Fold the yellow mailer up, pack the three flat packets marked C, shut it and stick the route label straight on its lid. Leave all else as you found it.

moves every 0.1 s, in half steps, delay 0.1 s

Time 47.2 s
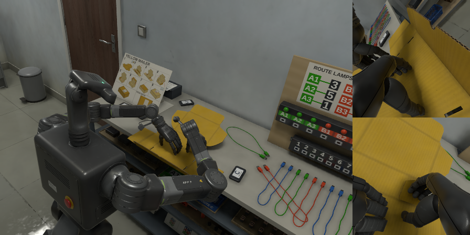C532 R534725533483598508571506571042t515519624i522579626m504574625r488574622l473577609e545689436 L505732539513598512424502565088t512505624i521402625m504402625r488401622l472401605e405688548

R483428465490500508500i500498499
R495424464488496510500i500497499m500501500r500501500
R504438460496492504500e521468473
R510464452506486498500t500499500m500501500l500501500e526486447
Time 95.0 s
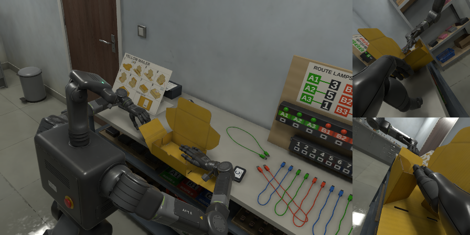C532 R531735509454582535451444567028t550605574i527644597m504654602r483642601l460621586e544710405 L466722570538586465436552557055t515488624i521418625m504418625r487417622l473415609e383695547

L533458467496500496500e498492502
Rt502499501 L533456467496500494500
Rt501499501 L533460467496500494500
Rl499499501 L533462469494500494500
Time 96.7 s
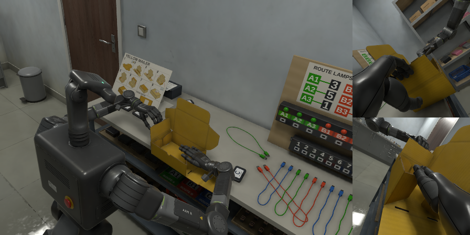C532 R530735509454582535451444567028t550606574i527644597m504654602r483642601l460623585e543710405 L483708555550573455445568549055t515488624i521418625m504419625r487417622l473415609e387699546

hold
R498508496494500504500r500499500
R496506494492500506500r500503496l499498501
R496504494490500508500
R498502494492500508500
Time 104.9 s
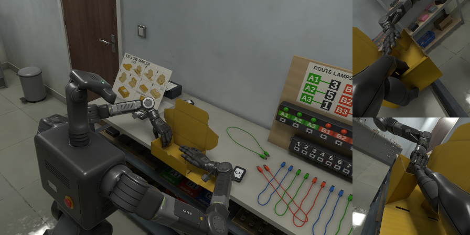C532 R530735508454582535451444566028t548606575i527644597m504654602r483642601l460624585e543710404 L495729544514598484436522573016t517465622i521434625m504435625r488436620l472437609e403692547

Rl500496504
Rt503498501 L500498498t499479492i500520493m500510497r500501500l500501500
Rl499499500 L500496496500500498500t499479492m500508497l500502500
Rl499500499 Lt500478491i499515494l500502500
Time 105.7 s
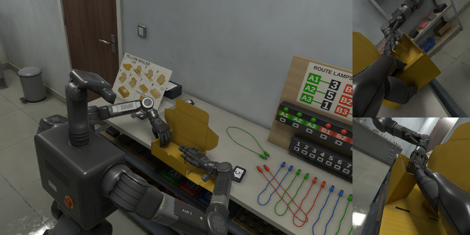C532 R530735508454582535451444567028t549606574i527644597m504654602r483641602l460622586e543710404 L494729544517597481439526575003t516460622i522441625m504443624r488438620l472442609e403693547

hold
Rl499500500
Rt501499501l500497503 Lt501475488i500518492r500501500
Rt502499501l500496504 Lt500489496i500508497m501503499
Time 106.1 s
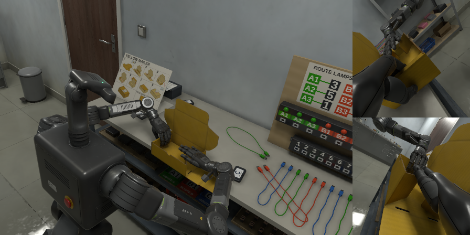C532 R530735508454582535451444566028t550605575i527644597m504654602r483642601l460624584e543710404 L494729544517597480439526575003t516460622i521441625m504443624r488439620l473442609e403693547

Rl500498502 Lt500501500i499500500m500499500r500499500
Rt501499500 Li499499500r500498500l500499500
Rt501499500l499500499 Lt500501500i500498500m500498500r500497500l500497500
Rt501499500l499500499 Lt500501500i500498500m500498500r500497500l500497500
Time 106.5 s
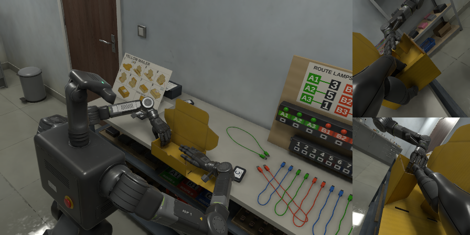C532 R530735508455582536450443566028t551605575i527644597m504654602r483642601l461622587e543710404 L494729544517597480439526575008t516464623i521440625m504442624r488438620l473442609e403693547

Rt499500500l499500498 Lt500501500i500497500m500497500r500497500l500496500
Rl499500498 Lt500501499i500499500r500499500l500498500
Rl499500498 Lr500502500
Rt499500501l499500498 Lt499500499
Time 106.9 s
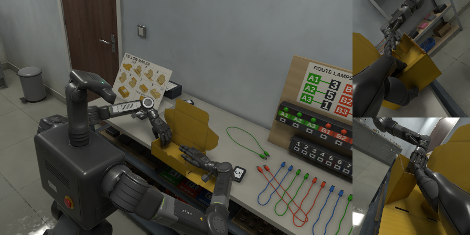C532 R530735508454582536450443566028t549606574i527644597m504654602r483642601l460622586e543710404 L495729544517597480439526575013t516466622i521438625m504439624r488436620l473438609e403693547

Rl499500498
Rl499500497
Rl499500497
Rl499500497 Lt500499500
hold
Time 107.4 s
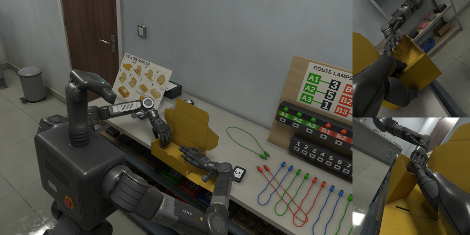C532 R530735508454582535451444566027t547607573i527644597m504654602r483642601l460623584e543710404 L495729544517597480439526575013t516466622i521438625m504439624r488438620l473438609e403693547

Rt501499503l500500499
L496498500t500499500
Rt501498503r500499500l500500501
Rt502497502r499503496l500500502
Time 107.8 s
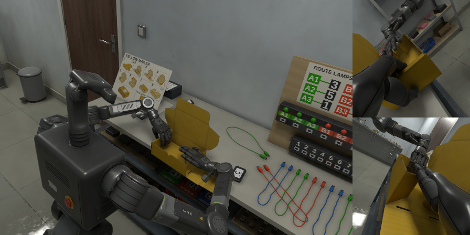C532 R530736508453581534451444567027t549607574i527644597m504654602r483642601l459624581e543710404 L495729544517597480439526575012t516466622i521438625m504439624r488438620l473438609e403693547

Rt503497503 Lt499502501i500499500m500498500r500499501l500495500
Rt503497503 Lt499504501r500498501
Rl500499502 Lt499504502i500498501m500498501
Rt502498502r500503496l500498503 Lt500504501m500498501r500498500
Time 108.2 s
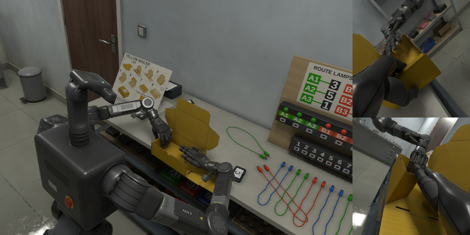C532 R530735508453581534451444567028t550606575i527644597m504654602r482642602l460624582e543710405 L494729544517597480439526575015t516467623i521437625m504437624r488437621l473434609e403693547

Lt500502501
hold
Rl500498503 Lt500501500
hold
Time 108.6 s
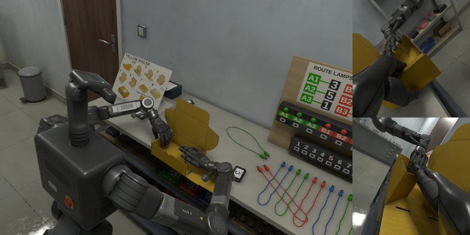C532 R530735508453582534451444567028t549605575i527644597m504654602r483642601l460623584e543710405 L494729544517597480439526575020t515470624i521436626m504435625r488435621l473433609e403693547

Rt502499501l500498503 L500492500500498502500r499500501
Rl500498503 L500462498506492508500e494470512
L502430498515484513500t500499500m500501500r500501500l500501500
L502418500517482513500t500497500i500503499
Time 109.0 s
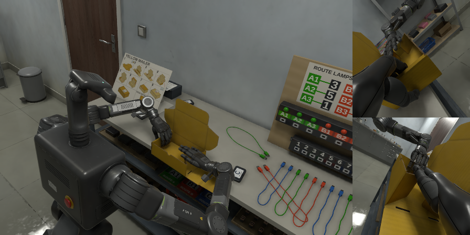C532 R530735508454582535451444567028t549606575i527644597m504654602r483642601l460623585e543710404 L494724544514598483435522573021t515471624i521436626m504435625r487435622l473433609e402688549

L502432506515484513500t500499500m500502500r500503500l500502500
L501454516510488512500t500497499i500504499l500502500
Rl500499501 L501472522508490508500t501485496i500508498m500504499
L501488518t500500501i500499500m501500500
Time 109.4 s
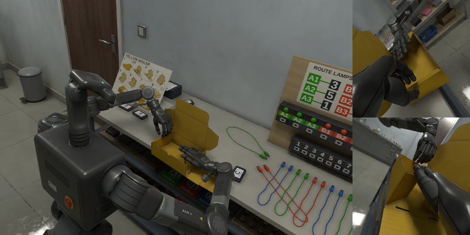C532 R530735508454582535451444566028t549606575i527644597m504654602r483642601l460623585e543710404 L495713546507600493427510568016t515469624i521439625m504437625r487437622l473435609e403681551

L500496506502498502500t501492498i500503499m500503499
Rl499498502 Lt499507502i500496501m500499500
hold
Lm500499501
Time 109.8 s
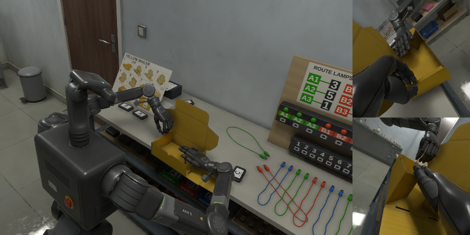C532 R530735508454582535451444566028t549606574i527644597m504654602r483642601l460623585e543710404 L495712548505600496425507566009t515464623i521440624m504439624r487438622l473435609e403680551

Rt502498501 L500504500
L500516498500502500500
L500524498
Rt503499502 L500524498
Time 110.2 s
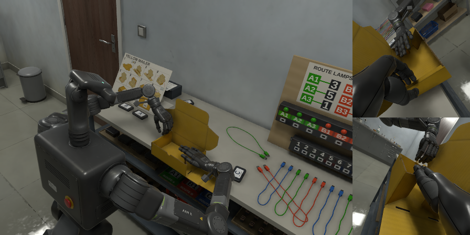C532 R530735508454582535451444567028t548606574i527644597m504654602r483642601l460622586e543710404 L495714548505600495426507567014t515468624i521439625m504438625r487438622l473435609e404681551

Rl499499501 L498524500
R498512498t501499502 L496530502m500498502
Rt502498501 L494532502m500497503
Rl500500501 L494530504i501500501m500495504
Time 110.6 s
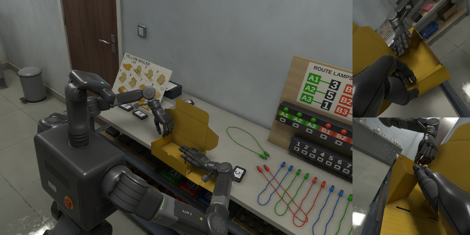C532 R530735508454582535451444567027t549606574i527644597m504654602r483642601l460622586e543710405 L496715548507600495426508567013t515468624i521439625m504442622r487438622l473435609e403682550

L494516504t500501500i501499501m500493505r500499500l500499500
Rt503499502l500499501 L498496502502500504500i500499501m500492506e500488502
R498504500l500499501 L514480487508500500500t500506500i500493500m500485506r500494500l500494500
R496490500t500500501l500498502 L541468466518500491500t500509500i500490499m500480505r500491500l500492500
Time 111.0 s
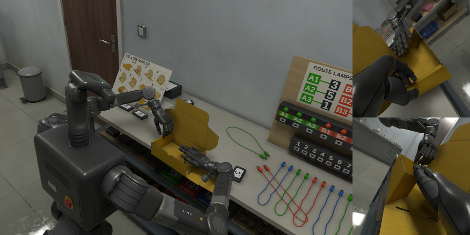C532 R530735508454582535451444566028t550605575i527644597m504654602r483642601l460624584e543710404 L495715548507600496426508567015t515469624i521437626m504441623r487437622l473435609e403681551

R498476494t501499500 L562476448522500487500t501504500i500496499m500494500r500496500l499497500
R505460484498502500500t501500499 L568498439520500487500t501506500i500495500m500498498r500494500l499494500
R525456463500504498500t504499499e519472463 L556524446512500492500t500503500i500498500m500502498r500497500l500497500
R546464436502506494500 L542542458t500509500i500492500m500495499r500492500l500491500
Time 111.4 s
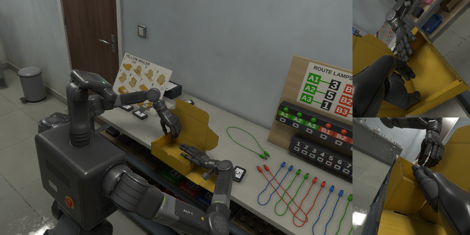C532 R531730506455582534451445567029t552605575i527644597m504654602r483642601l461620589e546706400 L508712538514599509426504568034t515477624i521429625m504427626r487428622l472426609e411680549

R559476418502508492500 L525550475t500504500i500497500m500498500r500496500l500496500e520518489
R565480411502508492500 L510546490t500508500i500493500m500493500r500492500l500493500
R567480409500508492500 L498540498t500503500i500497500m500497500r500497500l500497500
R565480409500508492500 L494538502t500508500i500492500m500493500r500493500l500493500
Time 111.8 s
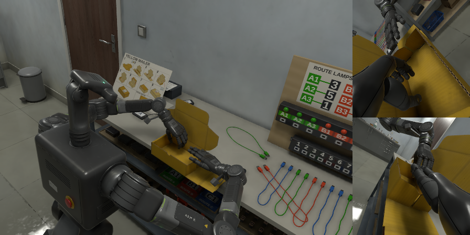C532 R542725492460584538452446569030t555604575i527644597m504654602r483642601l461620589e547702388 L513721534515598510426504568045t515483624i521423625m504423626r487422622l472420609e414683548

R565480409502508492500e499460430 L494538502t500503500i500497500m500498500r500497500l500498500
R567482409502508492500e498456434 L496538502t500507500i500493500m500493500r500493500l500494499
R569482409500508492500e496454440 L496538502t500503500i500497500m500497500r500497500l500497500
R565480411500508492500 L496536502t500506500i500494500m500494500r500494500l500496500
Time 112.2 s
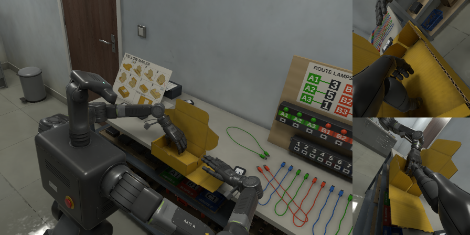C532 R557722473468585541453448571030t555604575i527644597m504654602r483642601l461620589e547694373 L513729534515598510426504568058t515490624i521416626m504417626r487416622l472414609e413687547

R549484430500506492500 L496530500
R525492465 Lt500504500l500498499
L494522504t502503500
Lt503503501
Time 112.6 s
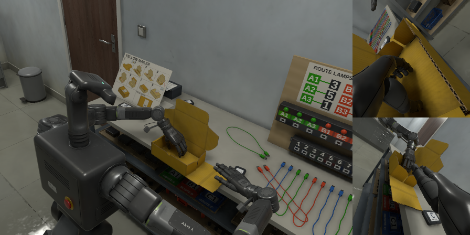C532 R567719459474587542454450573030t555604575i527644597m504654602r483642601l461620589e546687365 L513732533515598511426503568069t512494624i521411626m504411626r487410622l473411609e413689546

Lt504503501
R498498502500500500500 Lt504504501
Lt504505500
Rt504498501i499498502r500501498l500502498
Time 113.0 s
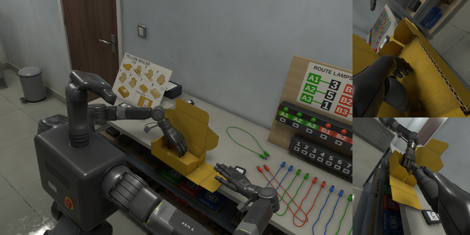C532 R567719459473587542454450573030t555604575i527644597m504654602r483642601l461620589e546687365 L513732534514598512426503568068t513494625i521410626m504411626r487410622l473412609e413689546

Rt519481511i498490510m500494505 Lt505506500
Rt521453530i496477520m500479516r501496504l501500501
Rt499426543i496470522m499469519r503481513l505493507 Lt506506500
Rt456412538i497478514m500463515r504474516l509487512
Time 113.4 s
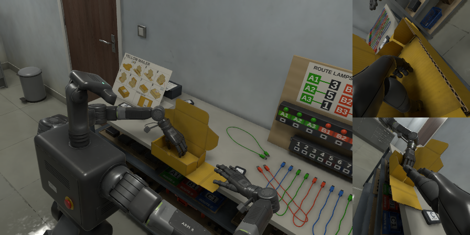C532 R567719459473587542454450573045t576573595i524627613m504639614r484637607l461620589e546687365 L513732534514598512426502568069t513494624i521410626m504411626r487410622l473412609e413689546

Rt442431520i498484508m500474508r503477511l508490509 Lt506507500
Rt460460502m500487502r502488505l505494505
Rt484482497r501492502l503495504
Rt492493498m500499500l502496503 Lt506508500
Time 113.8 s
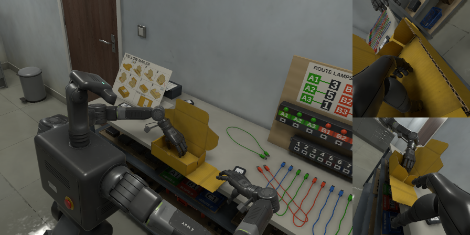C532 R567719459473587542454450573096t522492624i521606624m504607625r487611621l470608600e546687365 L513732534514598512426502568069t514494624i521410626m504411626r487410622l473412609e413689546

R498502504t494500500i500497501m500497500r500495500l502495503
R498510502502500502500 Lt507508500
R498516502504502504500t499505501i500496501m500495500r500495500l500497502 Lt507508499
R498516502504502504500t500506501i500496501m500498500l500498501 Lt507509499
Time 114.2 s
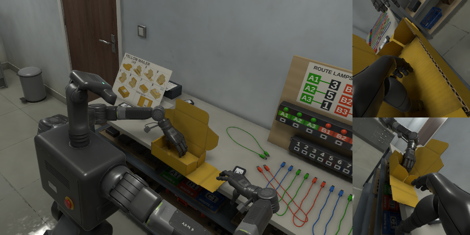C532 R567720459473586543454449573096t515490624i521603625m504604625r488604621l472603603e545688365 L513732534515598512427503568069t514495625i521410626m504411626r487410622l473412609e413689546

R498514502504502502500t500516504i500490502m500495501r500495500l500496502
R498514502506500502500t500503500i500497500m500496500l500499501
R496516500504500504500t500508501i500497500m500497500r500495500l500496502 Lt507509499
R496516500504500504500t500494498i500503499r500498500l500501499
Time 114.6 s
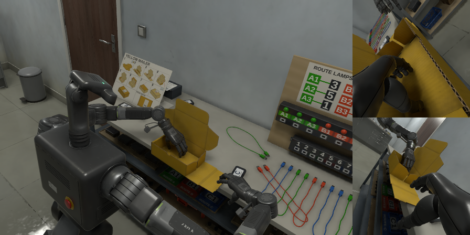C532 R567724459471584547456445571082t515500626i521596626m504599625r488599621l472600605e544690365 L513732534515598512427503568069t514495624i521410626m504411626r487410622l473411609e414689546

R496514502504502502500t500499499i500498499m500495500r500495500l500498501
R498516502504502502500l500497501 Lt508509500
R498514502504502504500t500503500i500496500m500495500r500494500l500495502
R496516500504500504500t500503500i500495500m500495500l500497501
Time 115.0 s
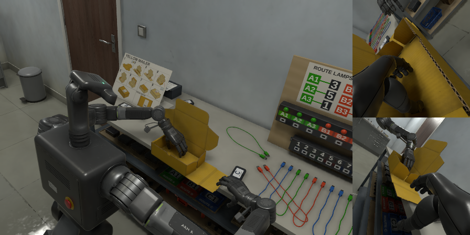C532 R567727459470582549458442570079t515499625i521594625m504594625r488593621l472594607e543692365 L513732534515598512427503568070t514495624i521410626m504411626r487410622l473411609e414689546

R496516500504500502500t500503500i500495500m500495500r500495500l500496502 Lt508510500
R496514502504500502500t500503500i500496500m500495500
R498514502506502504500t500503500i500495500m500495500r500495500l500495501 Lt508510499
R498516502506502504500t500503500i500495500m500495500e490524504
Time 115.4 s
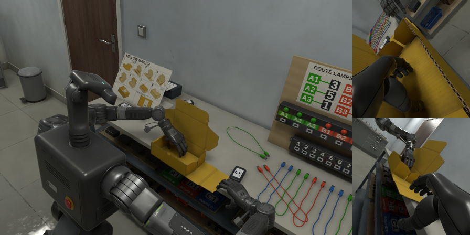C532 R566730459469579552459439568070t515503625i521588625m504588625r488588621l472590609e542695365 L513732534515598512427503568070t515495625i521410626m504411626r487410622l473411609e414689546

R496522502508502504500t500503500i500495500m500495500r500496500l500496500e486536509
R494530504512502508500t500503500e480550513 L490522506496498500500
R492542506518502511500t500503500i500498500e471570523
R488556510525504513500t500503500e461584535 Lt508511499
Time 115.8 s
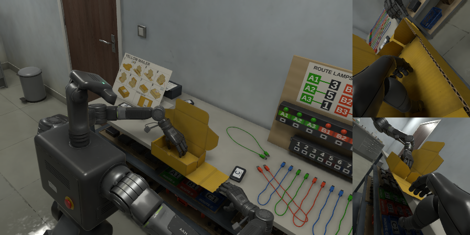C532 R566734460467575558463434565061t515506625i521583625m504583625r488583621l473585609e540701366 L513732534515598512427503568070t515495624i521410626m504411626r487410622l473411609e414689546

R485562515527504515500t500503500e458584546
R481556519525504515500t500503500e460572550 Lt508510499
R477534521518502511500t500506500i500496500m500498500e469552537 L492520504t507506499
R475508523510500506500t500501500i500499500m499500500 Lt502496501i499502500m500501500
